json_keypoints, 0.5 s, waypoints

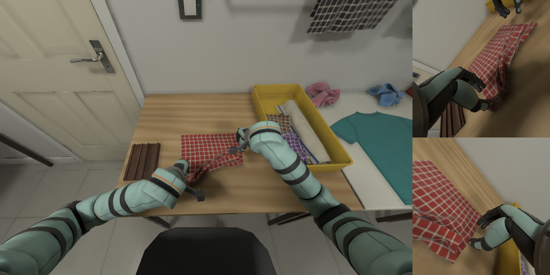R 463 -133 64, 0 0 -100, 100 7 0, 33, tips 12 16 104, 18 62 105, 3 62 105. L 343 74 48, 0 0 -100, -100 3 0, 28, tips 12 -19 105, 17 -60 105, 3 -60 106. Base. Head 0 46. Camera 142 0 550, 59 0 -81, 0 -100 0
{"right": {"points": [463.9, -132.2, 184.1, 436.7, -134.5, 64.2, 490.0, -130.8, 63.9], "thumb": [12.2, 16.2, 104.3], "index": [17.8, 62.2, 105.4], "middle": [3.4, 62.4, 105.2]}, "left": {"points": [342.8, 74.0, 167.8, 318.6, 74.6, 47.9, 366.7, 73.1, 47.8], "thumb": [12.5, -19.3, 104.5], "index": [17.5, -59.8, 105.3], "middle": [3.4, -60.1, 105.5]}, "base": [0.0, 0.0, 0.000], "head": [-0.001, 0.799]}

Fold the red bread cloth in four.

{"right": {"points": [494.1, -123.7, 178.5, 466.3, -130.3, 58.0, 527.6, -126.1, 59.3], "thumb": [13.1, 12.4, 104.3], "index": [17.8, 66.4, 105.4], "middle": [3.3, 66.6, 105.3]}, "left": {"points": [405.4, 77.7, 185.5, 377.9, 78.0, 65.2, 435.6, 77.2, 65.8], "thumb": [12.4, -14.6, 104.5], "index": [17.5, -63.7, 105.3], "middle": [3.4, -64.5, 105.5]}}
